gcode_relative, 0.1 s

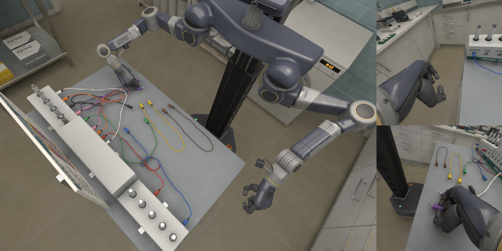R 303 -407 4, -41 10 -91, 24 97 0, 2, tips 18 34 106, 19 58 108, 7 44 69, -10 40 61, -21 39 55. L 438 401 130, 24 -34 -91, -82 -58 0, 10, tips 17 -29 106, 18 -64 108, 7 -44 74, -10 -40 66, -21 -39 60. Base. Camera 745 274 982, -40 -26 -88, -68 73 10

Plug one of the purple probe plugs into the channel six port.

T1 G91 G1 X3.3 Y5.0 Z6.5 A0.1 B-0.4 C-2.8 S0.0
T1 M100 (middle) 0.0 0.1 -1.8
T1 M100 (ring) 0.1 0.1 -1.8
T1 M100 (little) -0.5 0.0 -1.6
